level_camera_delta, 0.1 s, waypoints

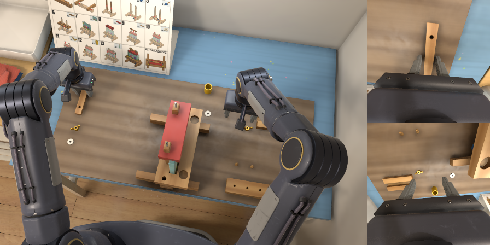R 161 1041 409, -2 100 -1, -98 -1 20, 68. L -358 1144 540, 0 100 0, -98 0 18, 34. Base. Camera 1166, -1 94 35, 100 1 0

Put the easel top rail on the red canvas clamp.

R502506503501500499500 L499500500500500500500 B500500501
